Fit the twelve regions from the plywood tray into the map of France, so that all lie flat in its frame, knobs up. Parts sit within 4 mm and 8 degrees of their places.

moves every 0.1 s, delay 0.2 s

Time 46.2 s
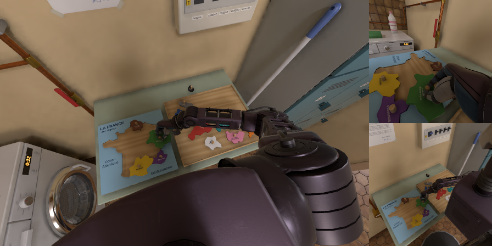C563 R474645307469583454416499554002t513529604i513549605m506538553r491536547l482535542e571596301

R485512489500487500500
R492511493501493500500
R496508496501497500500
R499505498500499500500
R499502499
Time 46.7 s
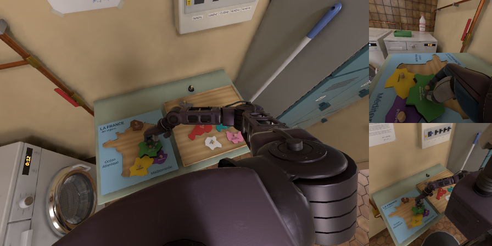C563 R465651299485583447403499525002t513529604i513549605m506538553r491536547l482535542e557598306

hold
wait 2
R499500499
R498501499500500499500
R498502499
R499503499
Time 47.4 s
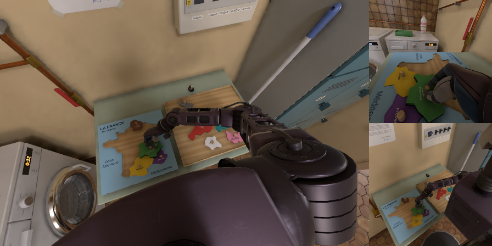C563 R465652299486583446403499525002t513529604i513549605m506538553r491536547l482535542e556598306

R500504499
R500505499
R500504499
R500503499
hold
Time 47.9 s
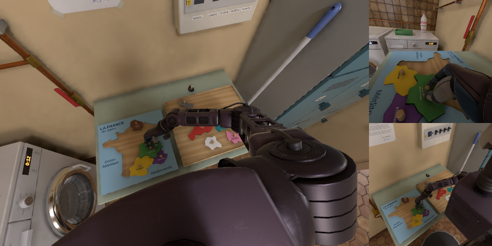C563 R464654299486583446403500524002t513529604i513549605m506538553r491536547l482535542e555599305

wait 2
Rt500504499i501496499
Rt501500500i500499500
Rt500498500i500502500
Rt500496500i499504500
hold
Rm500500501r500500501l500500501
Ri500501500m500498503r500500503l501498502
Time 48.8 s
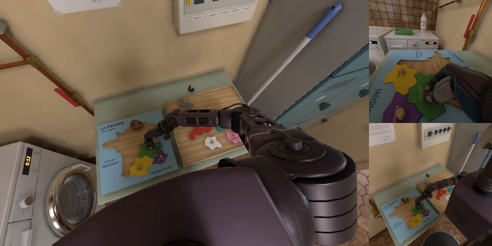C563 R465655299486583446403500524006t513526604i513552605m506538553r491536547l482535542e555599305

Rt500499500m500499503r501497504l500499503
R499497499t500497500i500503500m500499506r500499505l500499505
R499491499r500499503l500499504
R503483501500502500500t500497500m500500503l500500503
R509474503500505500500m500500502r500500502
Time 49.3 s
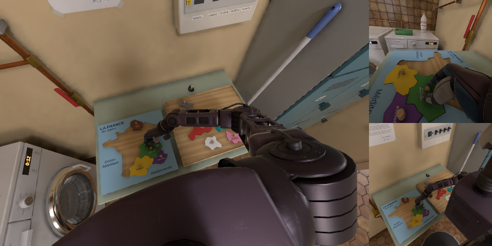C563 R465653299486583446403500525011t513523604i513556605m506536559r492534552l482533547e556598306

R522475509500511500500l501500501
R539485516501520499500m499500502r500500502l501500501
R552494521501526499500r500500502
R557499521501528500500l500500501
R558500519501528499500m500501501
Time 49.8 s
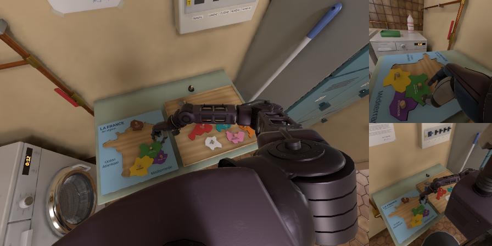C563 R477644305475584452411500546012t513521604i513557606m505536561r492534554l482533549e570593304

R559500517501529499500
R560501514501529499500
R561501511500529499500
R560501507500528499500
R557501503500527500500
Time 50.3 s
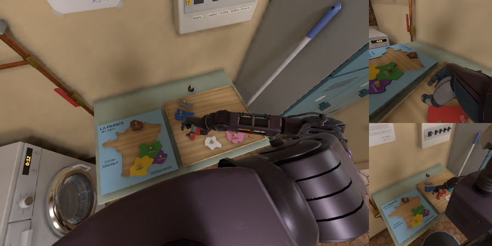C563 R512643315454585474451500587013t513521604i513557606m505537562r492534556l482533550e601582282

R554502500500526500500
R553502497500525500500
R553502494500526499500
R557502491500527499500e504495438
R559502489500528499500e498496437
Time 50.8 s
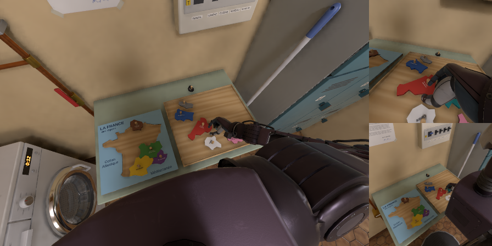C563 R541643316446584497496500600013t513521604i513557606m505537562r492534556l482533550e610575256

R554504489500526499500e493499443
R544506490500522499500
R533508492500516499500
R523509495500512499500
R513509497500508499500
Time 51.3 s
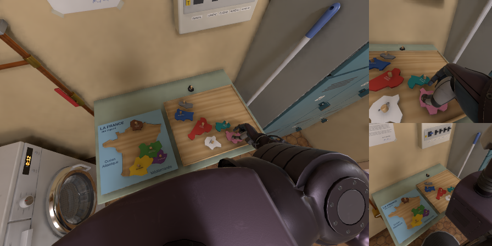C563 R565645312450585518534500594013t513521604i513557606m505537562r492534556l482533550e608574234

R505508498
R501505499
R500503501
hold
hold
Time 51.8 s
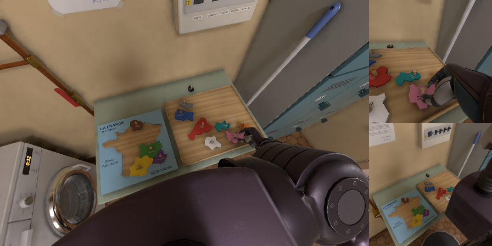C563 R570648310452585523542500591013t513521604i513557606m505537562r492534556l482533550e605577227

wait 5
R496504505500501500500
R494509509
R493513510
R494514507i500499500
R495511504t500505499i500494499m500500499r500500499l500500499
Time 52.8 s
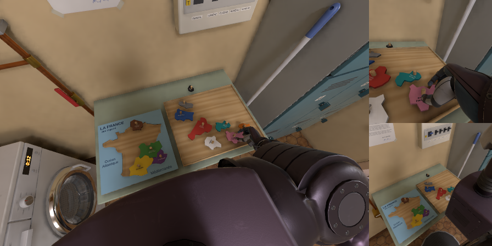C563 R569651313452585523543500590013t513521604i513557606m505537562r492534556l482533550e603581229

R497507502t500503500i500497500m500499500r500499500l501500500
R498503500t500504500i500496499m500500499r500500499
Rt500498500i500501500m500500501r500500501
Rt500499500
R499500501t500503500i500497500
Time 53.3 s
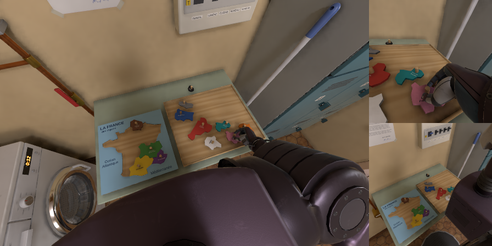C563 R567655314452585523543500590007t513525604i513553605m505536562r492534555l483533550e601584230

hold
Ri500496500
Rt500504500i500496500
hold
Rt500501500i500499500
Rt501505498i501495498m500500498r500500498l500500499
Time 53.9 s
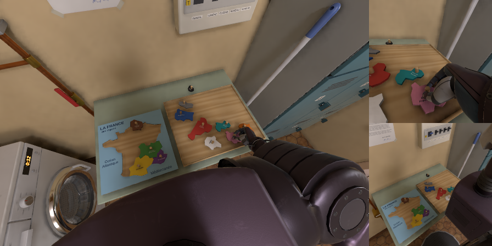C563 R567655314452585523543500590003t513528605i513550606m505536563r492534556l483533550e601584230

Rt501508497i502492497m500500497l500500498
R499499500r500500497
R499495500t500508498i501492498m500500497l500500498
R498489500m500500497r500500498l500500498
R499484501t501508498r500500498
R499481501i501492497m500500497r500500498l501500498
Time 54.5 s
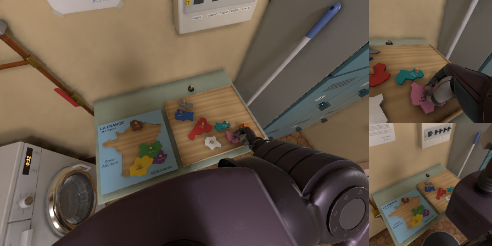C563 R567654314452585523543500590001t513529604i514549605m505537560r492534553l482533548e602584230

R499484500
R498490500m500500497r500500498l500500498
hold
R499498501
R499499501m500501498r500501498l500501499
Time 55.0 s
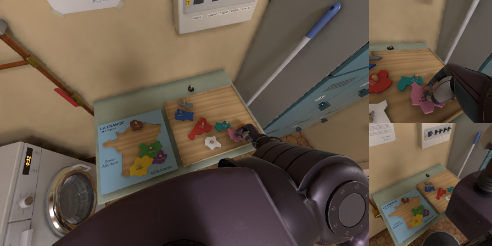C563 R567646314452585523543500590001t513529604i513549605m505537555r492533550l482533545e605578230

hold
R498500500
R494497500e502498504
R488495501e502499504
R477496501499499500500r500501499l500501499e497508504
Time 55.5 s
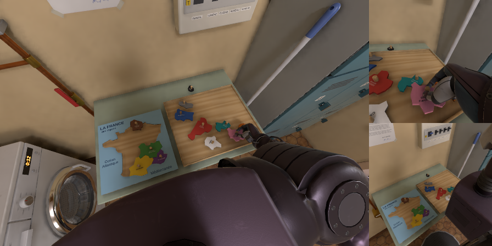C563 R567646314452585523543500590002t513529604i513549605m505538553r492534548l482534544e605578230

R466497501500498500500e492517504
R454498501500498500500
R446499501500498499500
R441500501500497499500r499501500
R440500500500497500500e469537511
